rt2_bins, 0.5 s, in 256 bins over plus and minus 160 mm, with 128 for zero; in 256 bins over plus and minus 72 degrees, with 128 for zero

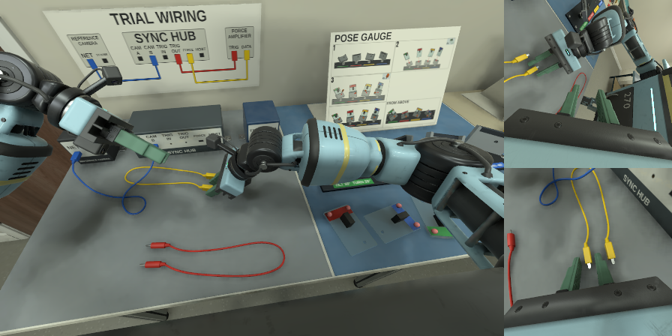R 500 53 16, 17 62 -77, 97 -25 1, 26. L 450 119 203, -32 -80 -52, -69 -18 70, 32. Base. Head -8 50. Camera 188 -10 461, 63 -9 -77, -14 -99 0

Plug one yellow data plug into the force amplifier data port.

0 128 128 128 128 128 128 255 128 128 128 128 128 128 181 128 128 128 128 128
